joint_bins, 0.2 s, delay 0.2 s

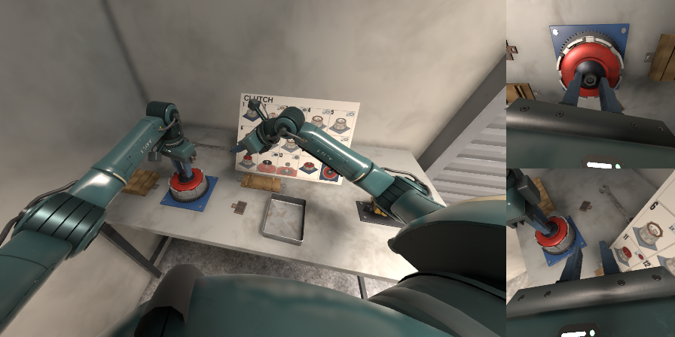R joints 42 39 -38 105 -125 62 3, 571 -139 175, 59 48 -65, 64 -77 1, 30. L joints 67 -2 -48 46 -136 100 169, 594 50 101, 0 0 -100, 71 71 0, 30. Torso joints 453. Base. Head -19 44. Camera 107 -27 534, 68 -24 -69, -33 -94 0

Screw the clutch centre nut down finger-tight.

128 128 128 128 128 128 128 69 128 128 128 127 128 127 128 69 128 128 128 128 128 128
